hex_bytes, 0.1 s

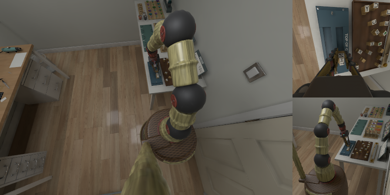R 102 797 610, 23 97 4, 97 -23 13, 21. Base. Camera 869, 0 93 37, 100 0 0

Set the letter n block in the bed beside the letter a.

80C802836800800800E97800800800
